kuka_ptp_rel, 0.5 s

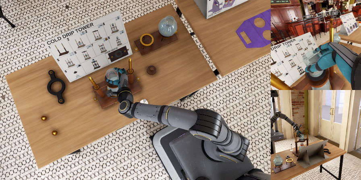R joints -36 36 7 93 90 -50 7, 581 280 274, 72 39 -58, 47 -88 -1, 51, tips 14 8 107, 21 71 107, 2 72 104. Torso joints 572. Base. Camera 266 335 1210, 21 -12 -97, -48 -88 0

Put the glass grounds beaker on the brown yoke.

PTP_REL {A1 -0.17, A2 1.04, A3 -0.18, A4 -0.05, A5 -0.87, A6 0.03, A7 1.31}
GRIP(39.0)
SET_thumb({thumb_x -0.8, thumb_y -18.6, thumb_z 1.0})
SET_index({index_x 0.3, index_y 8.7, index_z 0.0})
SET_middle({middle_x 0.0, middle_y 8.5, middle_z 1.7})
